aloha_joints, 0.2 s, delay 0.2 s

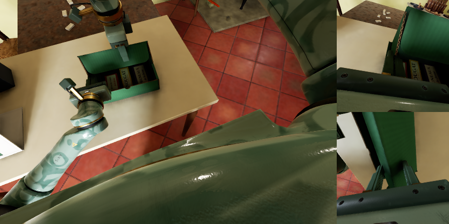R joints 105 10 -106 79 123 -90 8, 533 -23 177, 7 0 -100, 99 -7 7, 43. L joints 24 28 -54 116 -14 -73 88, 523 116 114, 96 -6 -29, -6 -100 1, 2. Torso joints 316. Base. Camera 128 -21 547, 36 -14 -92, -38 -93 0
[0.421, 0.494, -0.940, 2.023, -0.241, -1.269, 1.544, 0.01, 1.836, 0.177, -1.858, 1.376, 2.146, -1.565, 0.141, 0.39, 0.316, 0.000, 0.000, 0.000]

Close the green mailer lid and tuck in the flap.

[0.423, 0.496, -0.939, 2.026, -0.241, -1.266, 1.545, 0.00, 1.839, 0.185, -1.867, 1.413, 2.090, -1.534, 0.169, 0.34, 0.316, 0.000, 0.000, 0.000]
